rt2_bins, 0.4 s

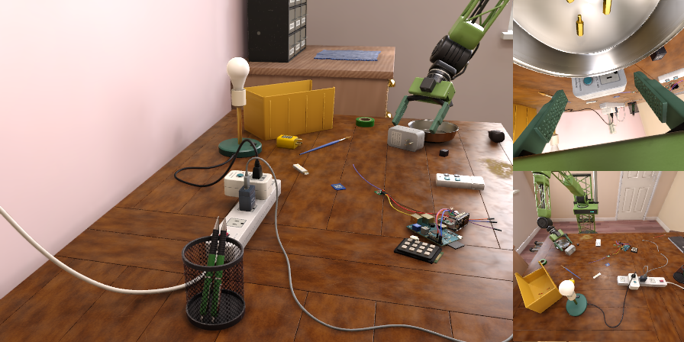R 938 -49 59, 36 61 -71, -86 51 0, 104. Base. Camera 1013 1362 453, 24 -90 -37, -97 -26 -2

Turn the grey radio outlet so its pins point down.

0 139 147 106 128 128 128 0 128 128 128
